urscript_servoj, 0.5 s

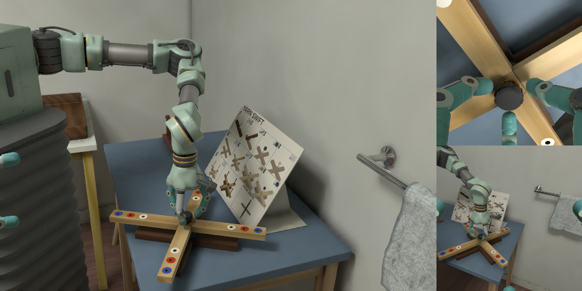R joints 14 30 27 134 -105 95 -118, 390 -200 1168, 43 90 -7, 82 -42 -39, 142, tips 0 -82 147, 71 41 147, -71 41 147. L joints 87 43 -112 107 -123 80 -32, 462 224 867, 1 0 -100, 25 -97 0, 42, tips 0 29 146, 25 -14 147, -25 -15 146. Torso joints 416. Base. Camera 929 -554 1477, -40 82 -42, 89 45 2
servoj([0.2462, 0.5165, 0.4732, 2.3393, -1.8318, 1.6664, -2.0575]) # right
rq_move(0) # right
set_thumb([0.000, -0.082, 0.147]) # right
set_index([0.071, 0.041, 0.147]) # right
set_middle([-0.071, 0.041, 0.147]) # right
servoj([1.5204, 0.7506, -1.9569, 1.8617, -2.1415, 1.3923, -0.5550]) # left
rq_move(179) # left
set_thumb([0.000, 0.029, 0.146]) # left
set_index([0.025, -0.014, 0.147]) # left
set_middle([-0.025, -0.015, 0.146]) # left
set_torso([0.416])
set_base([0.000, 0.000, 0.0000])

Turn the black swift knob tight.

servoj([1.4952, 0.7600, -1.9198, 1.8625, -2.1613, 1.4165, -0.3564]) # left
rq_move(212) # left
set_thumb([0.000, 0.018, 0.146]) # left
set_index([0.015, -0.009, 0.147]) # left
set_middle([-0.015, -0.009, 0.146]) # left
set_base([0.000, 0.000, -0.0004])
